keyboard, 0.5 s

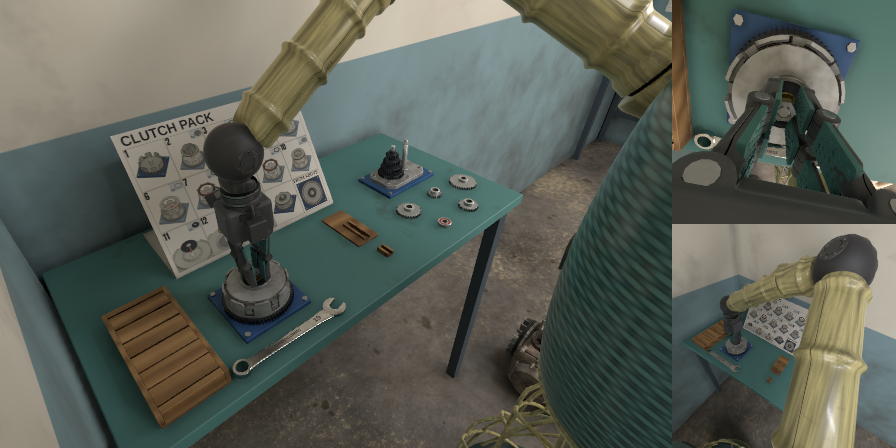R -153 510 541, 0 100 -1, 80 1 60, 15. Base. Camera 597, 0 60 80, 100 1 0

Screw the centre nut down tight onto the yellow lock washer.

> a1 r1 w1 e48 z11
